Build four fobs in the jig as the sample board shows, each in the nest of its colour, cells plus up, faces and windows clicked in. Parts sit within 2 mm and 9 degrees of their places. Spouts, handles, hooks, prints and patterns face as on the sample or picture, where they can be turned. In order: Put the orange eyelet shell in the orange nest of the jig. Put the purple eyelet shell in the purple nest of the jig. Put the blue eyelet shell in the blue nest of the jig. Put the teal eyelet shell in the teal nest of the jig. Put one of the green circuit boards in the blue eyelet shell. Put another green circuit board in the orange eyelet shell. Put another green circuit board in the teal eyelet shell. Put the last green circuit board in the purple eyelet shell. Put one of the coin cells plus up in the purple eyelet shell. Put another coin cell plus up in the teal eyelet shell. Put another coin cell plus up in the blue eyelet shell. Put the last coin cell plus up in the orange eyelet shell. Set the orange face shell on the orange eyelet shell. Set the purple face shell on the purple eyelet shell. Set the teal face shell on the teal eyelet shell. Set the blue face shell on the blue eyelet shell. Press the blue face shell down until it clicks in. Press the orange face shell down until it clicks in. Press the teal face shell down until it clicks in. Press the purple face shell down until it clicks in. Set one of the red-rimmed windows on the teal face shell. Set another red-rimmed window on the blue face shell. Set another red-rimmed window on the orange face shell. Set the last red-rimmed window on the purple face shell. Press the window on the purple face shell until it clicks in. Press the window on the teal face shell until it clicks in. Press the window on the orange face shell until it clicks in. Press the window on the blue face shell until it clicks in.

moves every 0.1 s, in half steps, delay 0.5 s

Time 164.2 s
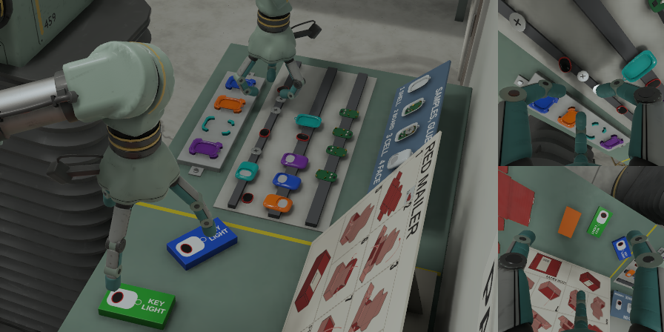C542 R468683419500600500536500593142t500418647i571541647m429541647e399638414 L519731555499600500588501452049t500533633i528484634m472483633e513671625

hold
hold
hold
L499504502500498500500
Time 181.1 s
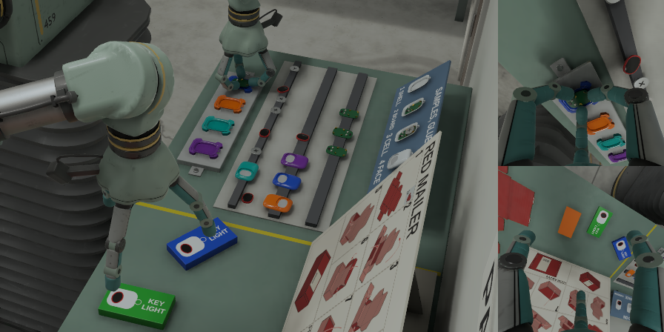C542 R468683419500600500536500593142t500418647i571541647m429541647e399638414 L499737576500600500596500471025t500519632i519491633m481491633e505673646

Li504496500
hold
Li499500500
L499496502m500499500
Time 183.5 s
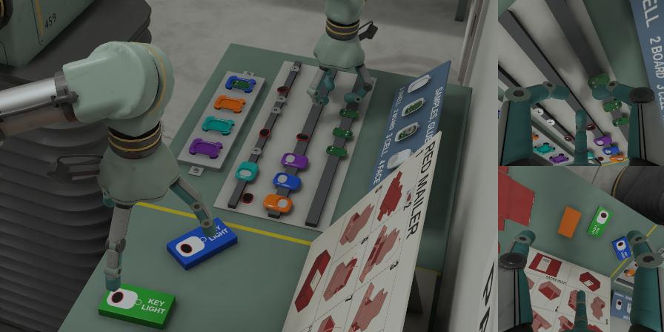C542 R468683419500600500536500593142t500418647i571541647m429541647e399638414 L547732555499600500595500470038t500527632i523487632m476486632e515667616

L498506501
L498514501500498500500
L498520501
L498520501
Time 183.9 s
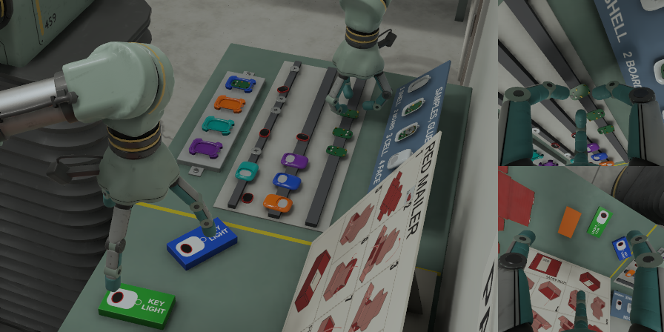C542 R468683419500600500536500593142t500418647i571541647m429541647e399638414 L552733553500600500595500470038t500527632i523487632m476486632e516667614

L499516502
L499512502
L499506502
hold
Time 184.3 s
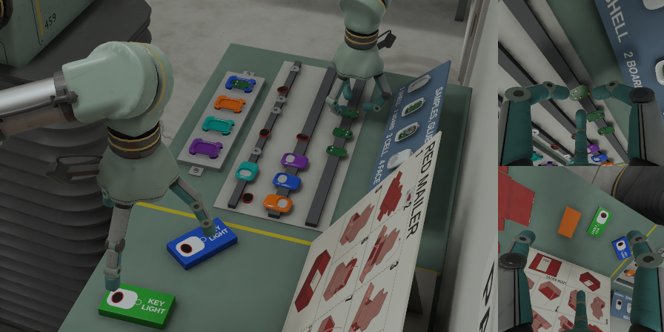C542 R468683419500600500536500593142t500418647i571541647m429541647e399638414 L552735553500600500596500471038t500527632i523487632m476486632e516668613

hold
hold
Lt500496500i496502500m504502500
hold
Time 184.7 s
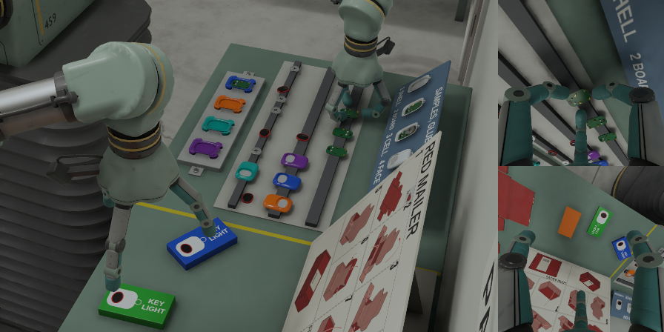C542 R468683419500600500536500593142t500418647i571541647m429541647e399638414 L552738553500600500596500471038t500527632i523487632m476486632e515670613

Lt500496500i496502500m504502500
Lt500497500i496502500m504502500
Lt500497500i496502500m504502500
Lt500497500i496502500m504502500
Lt500497500i500499500m499500500
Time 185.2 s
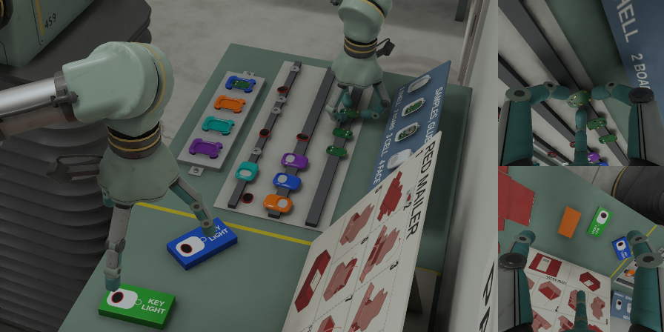C542 R468683419500600500536500593142t500418647i571541647m429541647e399638414 L552738553500600500596500471032t500524632i521488632m479488632e515670613

Lt500499500i500500499m500500499
Lt500500499i496502498m504502498
Lt500500499i495503498m506503498
L499496502t500499499m505502498
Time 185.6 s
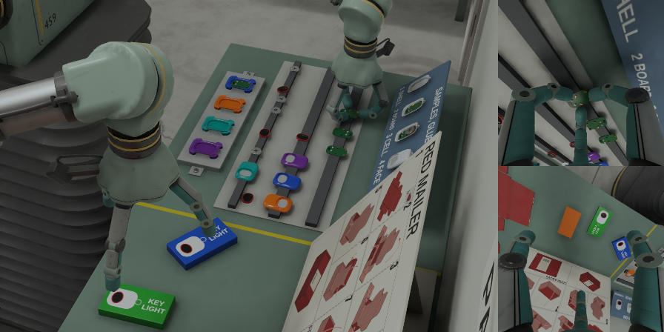C542 R468683419500600500536500593142t500418647i571541647m429541647e399638414 L552738553500600500596500471026t500520632i519490633m481489633e515670613

L499492502
L499488502i496501498
L499482502
L499480502
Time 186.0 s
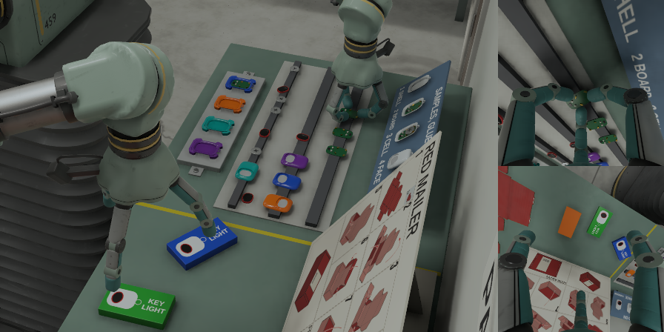C542 R468683419500600500536500593142t500418647i571541647m429541647e399638414 L552738553500600500596500471022t500519632i517491632m483491632e515670613

L499476502
L498480501
hold
hold
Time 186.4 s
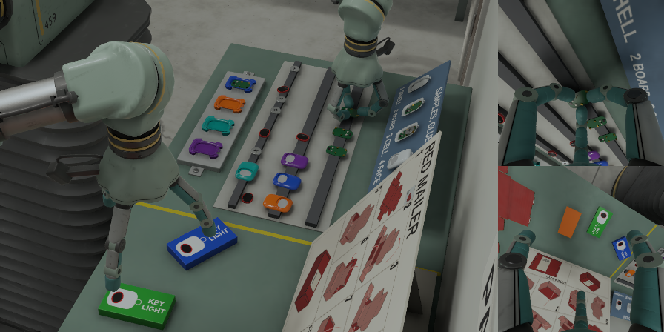C542 R468683419500600500536500593142t500418647i571541647m429541647e399638414 L552737553500600500596500471021t500518631i517492632m483491632e516669613

L497496503
hold
hold
L482490503
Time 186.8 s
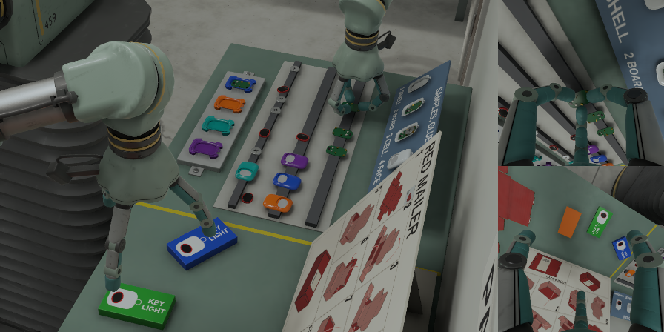C542 R468683419500600500536500593142t500418647i571541647m429541647e399638414 L552734553500600500596500471021t500518631i517492632m483491632e516668613

L462482505
L425480508
L393484512
L367492516
L351496518
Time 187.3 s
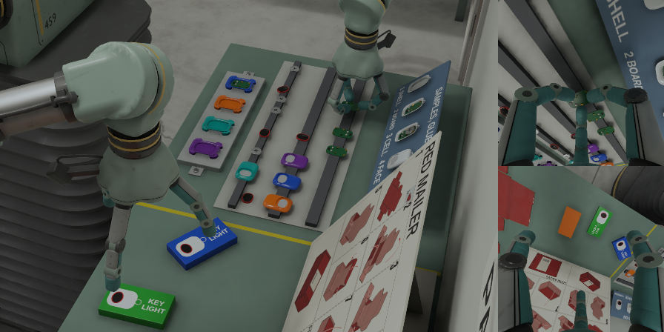C542 R468683419500600500536500593142t500418647i571541647m429541647e399638414 L552734553500600500596500471021t500518631i517492632m483491632e516667614

L345498518
L343500519
L350504516
L365506516
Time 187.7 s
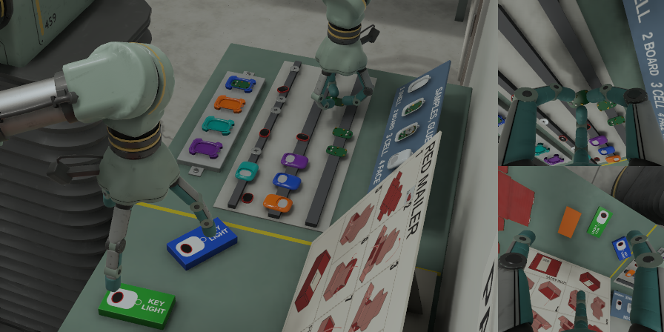C542 R468683419500600500536500593142t500418647i571541647m429541647e399638414 L539731554501600500596499471021t500518631i517492632m483491632e514667622

L393512512
L423516509
L457520505
L480520504
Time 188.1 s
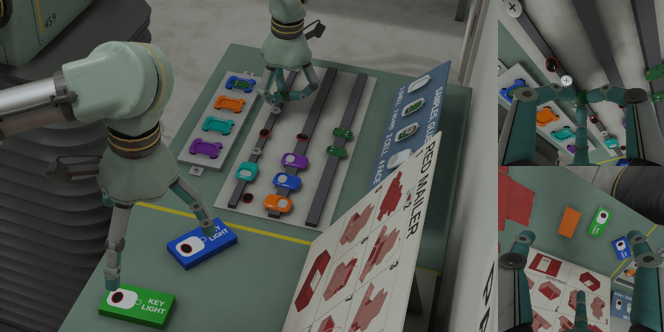C542 R468683419500600500536500593142t500418647i571541647m429541647e399638414 L512731557501600500596499471021t500518631i517492632m483491632e513670628

L494516502
L499512502
hold
hold
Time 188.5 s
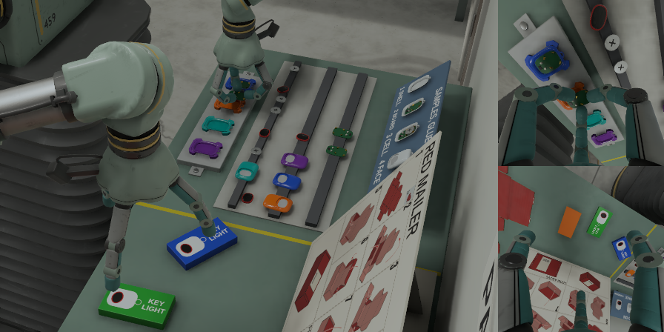C542 R468683419500600500536500593142t500418647i571541647m429541647e399638414 L495734559501600500596499471021t500518631i517492632m483491632e512674627

hold
hold
Lt500502500i499499499m501500499
Lt500506501i503497500m497497500
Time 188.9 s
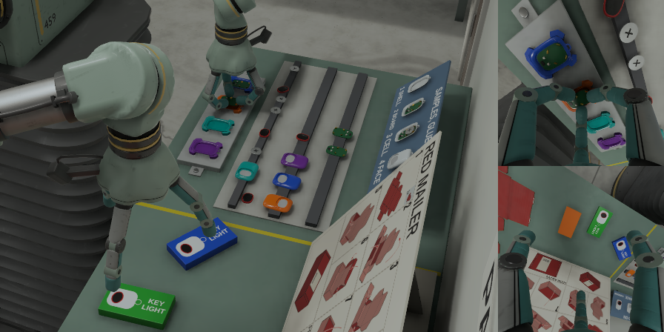C542 R468683419500600500536500593142t500418647i571541647m429541647e399638414 L493737559500600500596500471021t500518631i517492632m483491632e512676627

Lt500508501i506495500m494496500
Lt500507501i506495501m494496501
Li504497501
hold
Li501500500
hold
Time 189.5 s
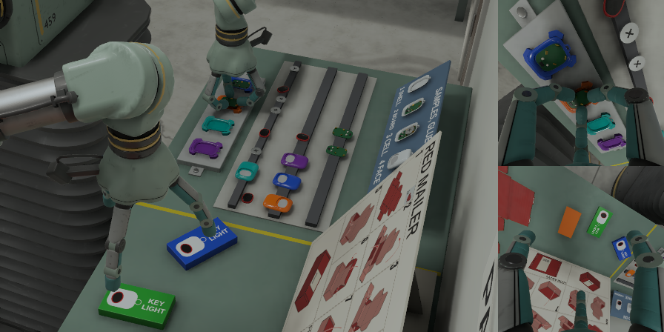C542 R468683419500600500536500593142t500418647i571541647m429541647e399638414 L493737559500600500596500471026t500522632i518490632m482490632e512676627

L499494502
L499490502
L499484502
L500480500
L510478493
L524478484
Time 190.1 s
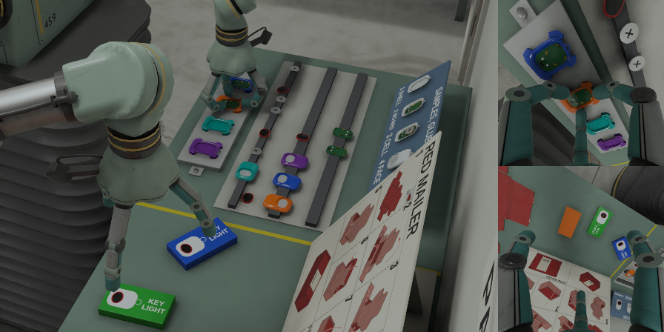C542 R468683419500600500536500593142t500418647i571541647m429541647e399638414 L493737559500600500596500471037t500527632i523487633m477487633e512676627

L548480466500502500500
L571484451
L590488439500504500500
L600490432500504500500
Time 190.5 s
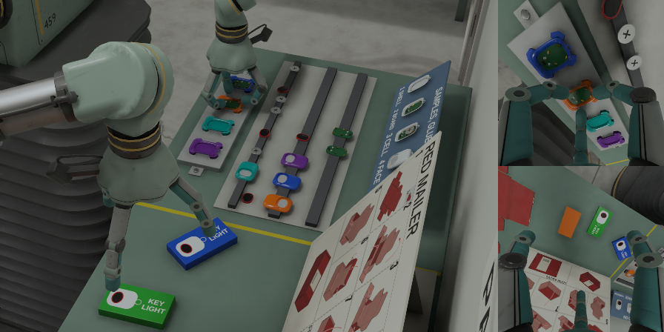C542 R468683419500600500536500593142t500418647i571541647m429541647e399638414 L494734559500600500596500471037t500527632i523487633m477487633e512674626

L606492430500506500500
L606494428
L606496428498506499500
L604498429
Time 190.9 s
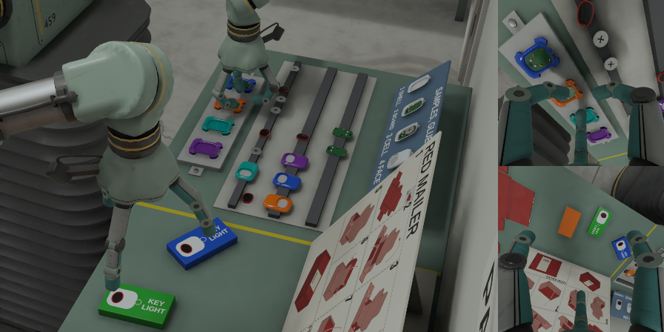C542 R468683419500600500536500593142t500418647i571541647m429541647e399638414 L503731552500600500595500470037t500527632i523487633m477487633e514671620

L601502434499504498500
L592504438499504498500
L571508453
L551512468
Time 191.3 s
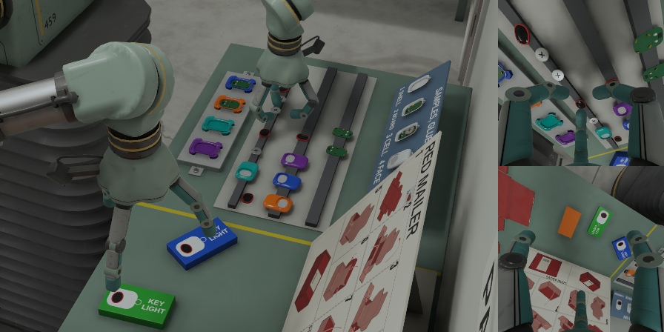C542 R468683419500600500536500593142t500418647i571541647m429541647e399638414 L521731540499600501594501467037t500527632i523487633m477487633e516668608

L527510486
hold
hold
hold
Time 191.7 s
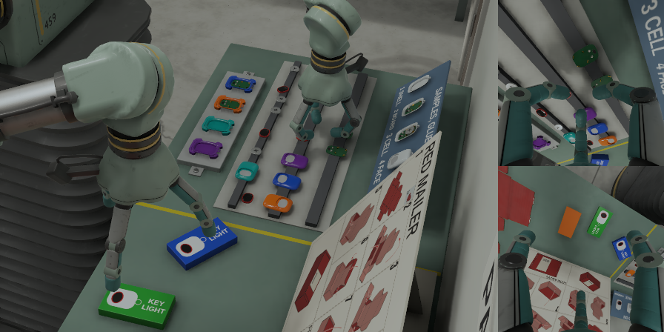C542 R468683419500600500536500593142t500418647i571541647m429541647e399638414 L538731527499600500593501464037t500527632i523487633m477487633e516666593

hold
L498504501499502498500
L498512501
L499520502500502500500
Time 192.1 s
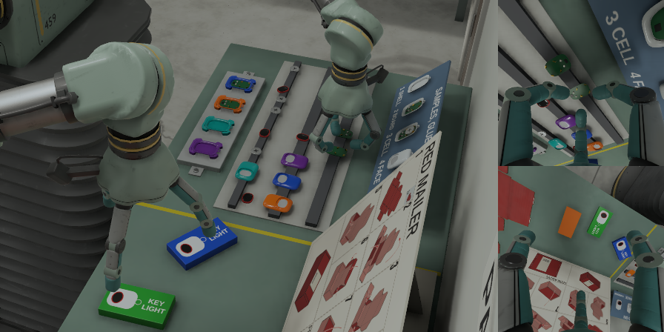C542 R468683419500600500536500593142t500418647i571541647m429541647e399638414 L543733524500600500593500464037t500527632i523487633m477487633e515667589

L499520502
L499516502
L499512502
hold
hold
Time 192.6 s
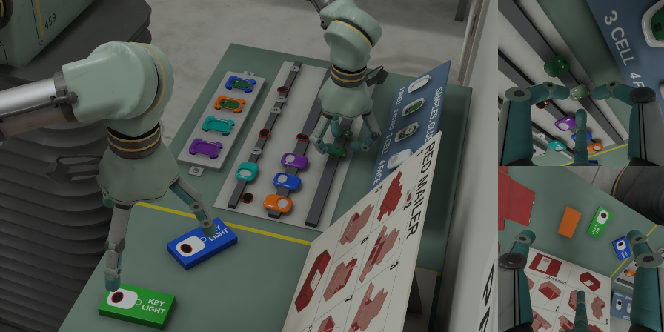C542 R468683419500600500536500593142t500418647i571541647m429541647e399638414 L543735524500600500593500463037t500527632i523487633m477487633e515668589

hold
Lt500495500i496502500m504502500
hold
Lt500495500i496503500m504502500
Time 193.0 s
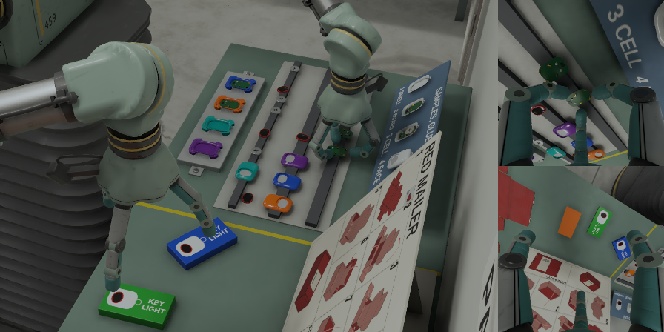C542 R468683419500600500536500593142t500418647i571541647m429541647e399638414 L544738524500600500593500463037t500527632i523487633m477487633e515670589

Lt500497500i496503500m504502500
Lt500497500i496503500m504502500
Lt500497500i499500500m501500500
Lt500497500m500500499
Lt500496500i500499499
